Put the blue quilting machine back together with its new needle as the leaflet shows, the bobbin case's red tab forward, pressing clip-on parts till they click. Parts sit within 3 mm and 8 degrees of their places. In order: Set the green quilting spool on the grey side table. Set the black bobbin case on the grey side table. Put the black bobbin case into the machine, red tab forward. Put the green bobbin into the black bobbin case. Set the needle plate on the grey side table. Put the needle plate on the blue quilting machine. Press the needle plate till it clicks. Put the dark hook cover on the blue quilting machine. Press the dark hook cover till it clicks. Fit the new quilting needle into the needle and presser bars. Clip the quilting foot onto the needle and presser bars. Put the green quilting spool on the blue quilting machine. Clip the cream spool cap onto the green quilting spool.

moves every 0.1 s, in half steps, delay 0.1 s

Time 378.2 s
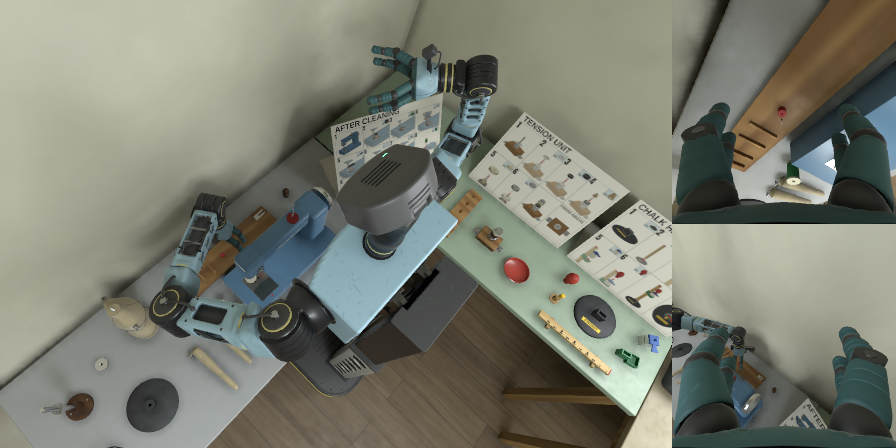C566 R546666406405528513510490599112t519434631i519566631m481566631r481434631e620722412 L448801355499599488600500494112t519565631i519435632m481435631r481565631e443727288

L501502497527516498500t500488500i500511500m500512500r500488500
L501502497535520496500t500489500i500511500m500511500r500489500
L503502497538522493500t500489500i500510500m500511500r500489500
L503500497540524492500t500488495i500510499m500511498r500489498
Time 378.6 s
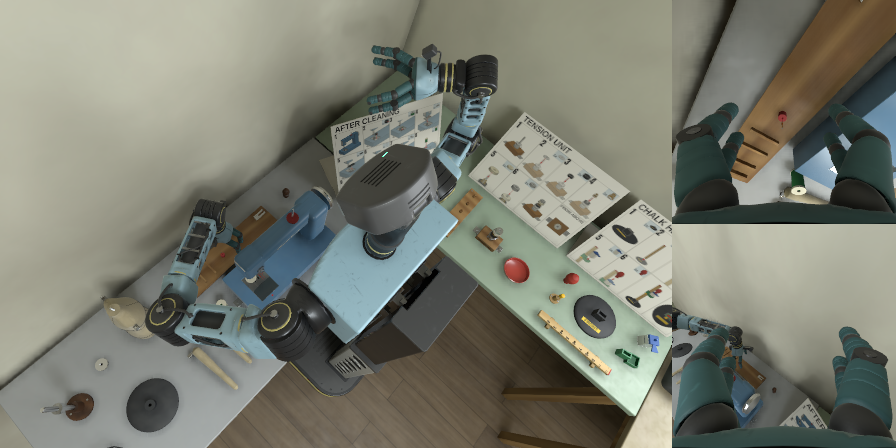C566 R546666406405528512510490599112t519434631i519566631m481566631r481434631e620722412 L449802356500600499599500487092t519553631i519445632m481446631r481554631e441727282

L502502495541526490500t500489491i500511495m500511493r500489493
L502502495541526490500t500484483i500511489m500512487r500488487
L502502495540526488500t500486485i500517483m500516483r500484483
L502500495540526486500t500488488i500514484m500514485r500486485e503490443
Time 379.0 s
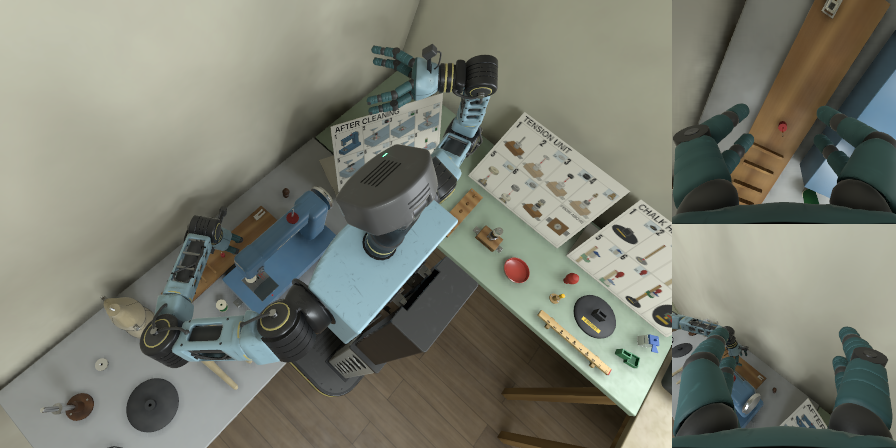C566 R546666406405528512510490599112t519434631i519566631m481566631r481434631e620722412 L449802356507597523596500471058t519534619i519460625m481461624r481539624e441726268

L502500495539528484500t500491493i500511488m500511489r500489489
L501500493539528484500t500492496i500508492m500508493r500492493
L500500494538528482500t500491498i500508495m500508496r500492496
L500500494537526480500t500494499i500509497m500509498r500491498
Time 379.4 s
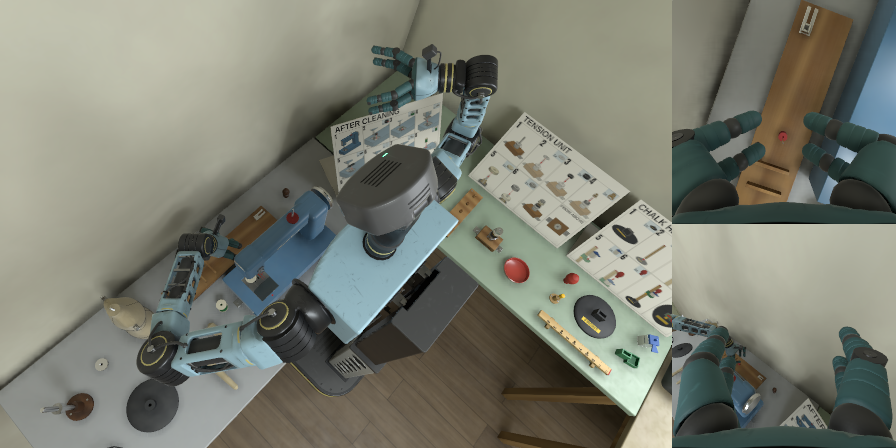C566 R546666406405528512510490599112t519434631i519566631m481566631r481434631e620722412 L450802356520589541590499457032t519522610i519474611m481475610r481525610e442725261

L499502492535526479500t500495500i500509499m500506499r500494499
L499502492535526479500t500497500i500505500m500505500r500495500
L499502492534528478500t500499500i500501500m500501500r500499500
L499502492534528478500t500496498i500505497m500506497r500494497
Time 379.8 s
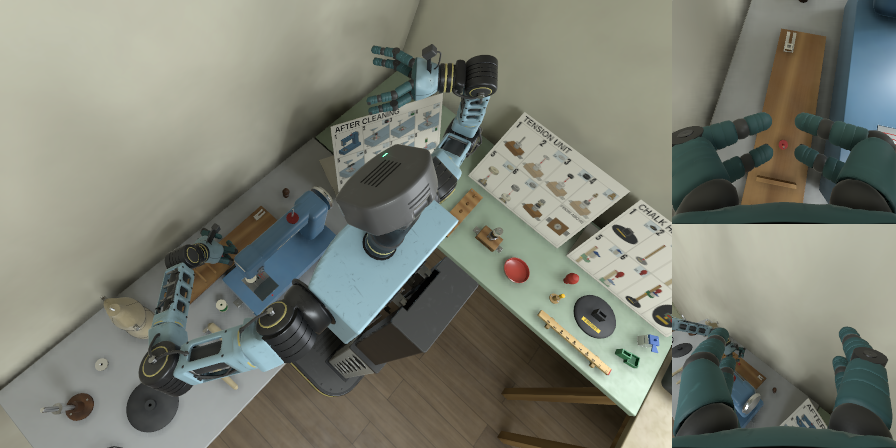C566 R546666406405528512510490599112t519434631i519566631m481566631r481434631e620722412 L450802355534579551584499446018t519516609i519482609m481482609r481518609e443727258

L499502492533528476500t500499500i500501500m500501500r500499500
L501502491533528474500t500496498i500506497m500505497r500495497
L499502492532528472500t500501501i500500501m500500501r500500501
L499502492529528471500i500500501
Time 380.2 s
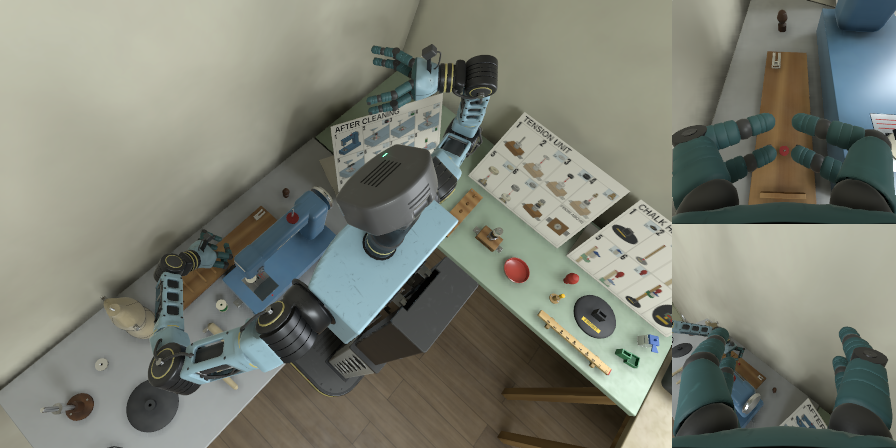C566 R546666406405528513510490599112t519434631i519566631m481566631r481434631e620722412 L450802354555561557573499432011t519513608i519486608m481486608r481514608e447734260

L497502493527528472500
L499504492524526473500
L500504494521522476500
L500502494516518481500
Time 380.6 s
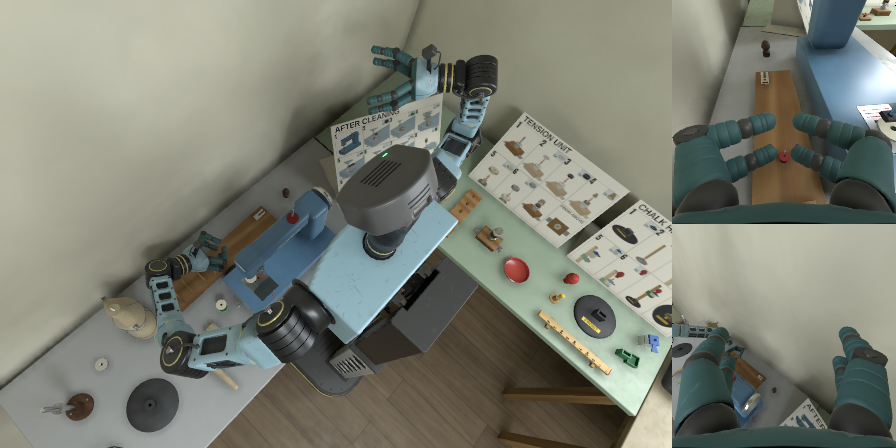C566 R546666406405528513510490599112t519434631i519566631m481566631r481434631e620722412 L450802353571543556562499421014t519515609i519485609m481485609r481515609e450740271

L500500496510512487500
hold
hold
hold
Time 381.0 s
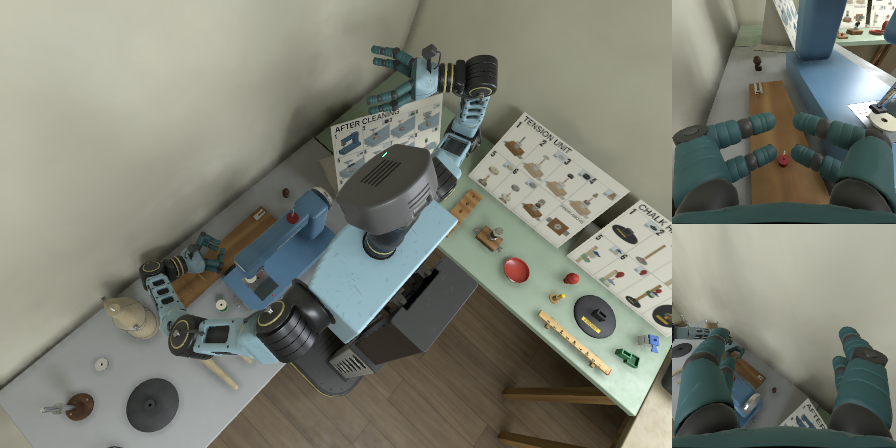C566 R546666406405528513510490599112t519434631i519566631m481566631r481434631e620722412 L450802352578534553557499418014t519515609i519485609m481485609r481515609e451741276

hold
hold
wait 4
L504510498
L507520501503500501500
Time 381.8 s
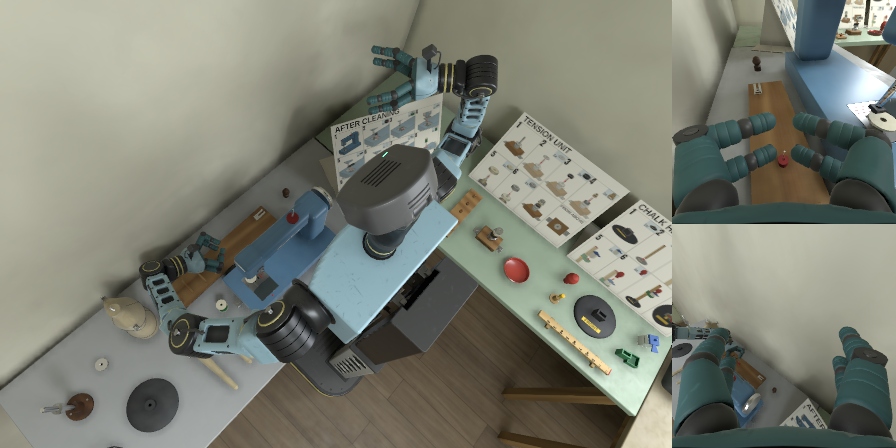C566 R546666406405528513510490599112t519434631i519566631m481566631r481434631e620722412 L450802352578534553556499417014t519515609i519485609m481485609r481515609e451741277

L508530503
L508530503
L508526503
L507520501
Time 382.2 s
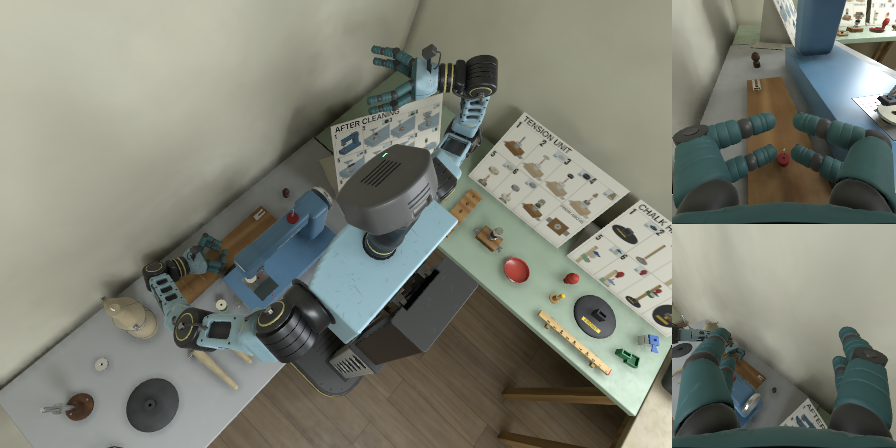C566 R546666406405528513510490599112t519434631i519566631m481566631r481434631e620722412 L451807353578534553556500417014t519515609i519485609m481485609r481515609e453743282

L507514501
L504512500
hold
L502504499
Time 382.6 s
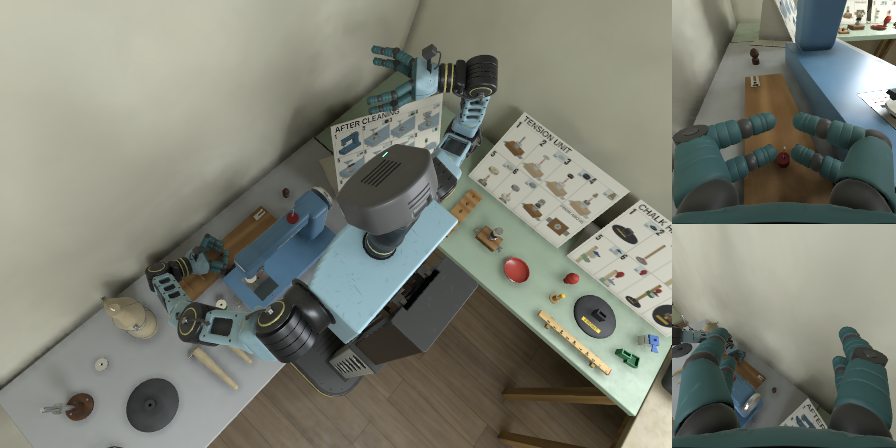C566 R546666406405528513510490599112t519434631i519566631m481566631r481434631e620722412 L452809353578534553556500417014t519515609i519485609m481485609r481515609e454744284

hold
hold
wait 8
L498498496
hold
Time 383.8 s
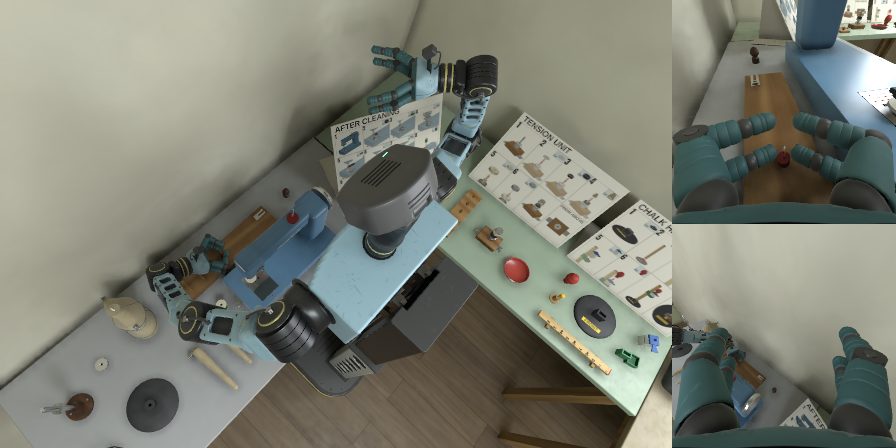C566 R546666406405528513510490599112t519434631i519566631m481566631r481434631e620722412 L452810353578534553556500417014t519515609i519485609m481485609r481515609e454744284

hold
L501500497
hold
hold
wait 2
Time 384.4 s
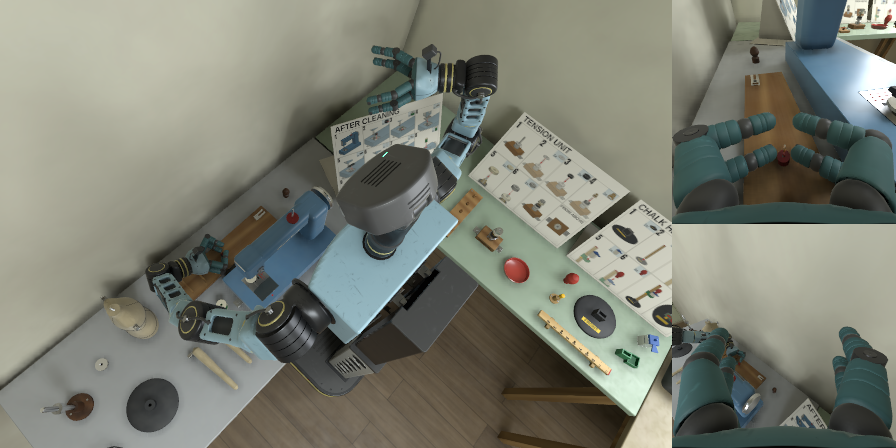C566 R546666406405528513510490599112t519434631i519566631m481566631r481434631e620722412 L452810353578534553556500417014t519515609i519485609m481485609r481515609e454744285

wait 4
Lt500495500i500505500m500505500r500495500
hold
Lt500495500i500505500
Lt500495500i500505500m500505500r500495500
Lt500495500i500505500m500505500r500495500
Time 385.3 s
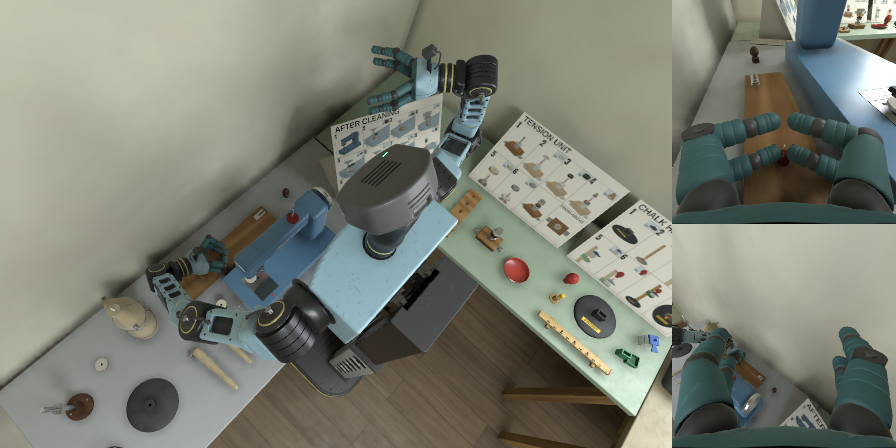C566 R546666406405528513510490599112t519434631i519566631m481566631r481434631e620722412 L452810353578534553556500417004t519510609i519490609m481490609r481510609e454744285

Lt500495500i500505500
Lt500500499i500500499m500500499r500500499
Lt500500498i500501498m500501498r500499498
hold
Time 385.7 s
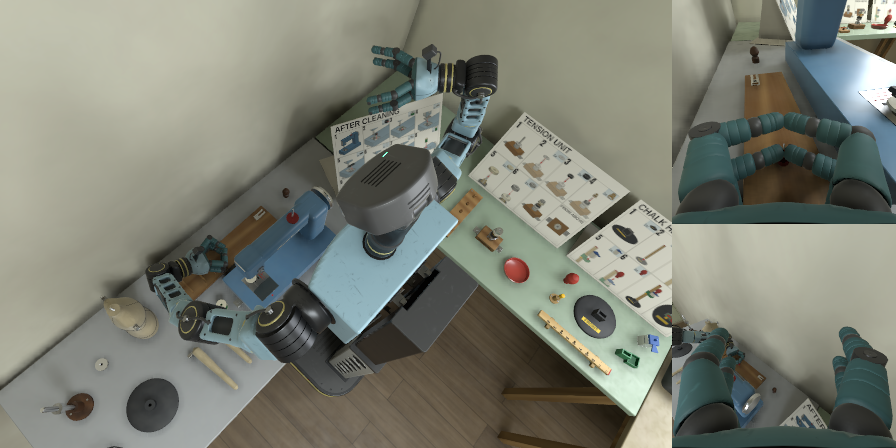C566 R546666406405528513510490599112t519434631i519566631m481566631r481434631e620722412 L452810353578534553556500417000t519507609i519493609m481492609r481508609e454744285

Lt500497499i500504498m500504498r500496498
Lt500496498i500506497m500506497r500494497
Lt500497499i500504498m500504498r500496498
Lt500499500i500502500m500502500r500498500
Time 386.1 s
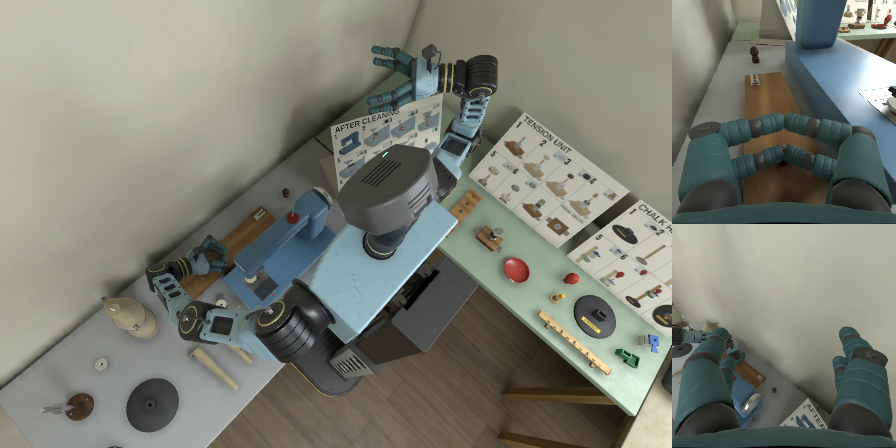C566 R546666406405528513510490599112t519434631i519566631m481566631r481434631e620722412 L452810353578534553556500417000t519506608i519494608m481495607r481505607e454744285

Lm500499501r500501501
Li500501499m500498501r500502501
hold
Lm500498500r500502500
